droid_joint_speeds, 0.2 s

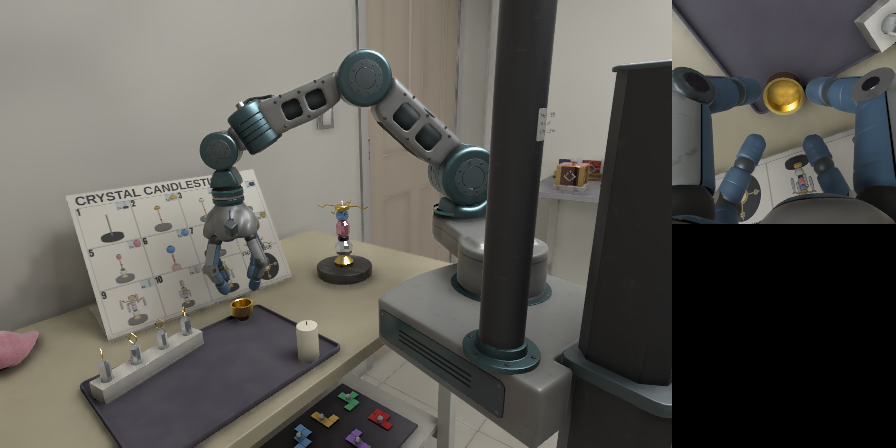R joints 26 -87 39 81 0 60 34, 431 329 95, 0 0 -100, 89 46 0, 60, tips 0 -39 157, 39 0 158, 0 39 157, -39 0 158. Torso joints 577. Base. Camera -323 558 421, 82 -51 -28, -54 -84 -4

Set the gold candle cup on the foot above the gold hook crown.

[-0.02, 0.02, 0.00, 0.00, 0.00, 0.00, 0.00, 0.63, 0.000, 0.000, 0.000, 0.000, 0.000, 0.000, 0.000, 0.000, 0.000, 0.000, 0.000, 0.000, 0.000, 0.000, 0.000, 0.00]
